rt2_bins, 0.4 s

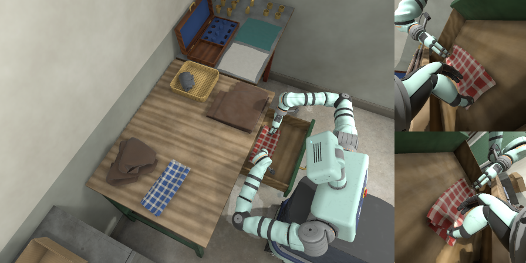R 460 -324 725, 17 -1 -98, 0 100 -1, 46, tips 13 10 104, 18 69 105, 3 69 105. L 460 -117 726, 19 2 -98, 0 100 2, 47, tips 13 -10 104, 18 -69 105, 3 -69 105. Base. Camera 410 578 2148, 26 -43 -86, -89 -45 -5

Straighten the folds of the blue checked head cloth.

0 117 128 159 119 129 128 108 128 128 128 128 128 128 128 128 128 117 127 159 136 129 128 106 128 128 128 128 128 128 128 128 128 128 128 128
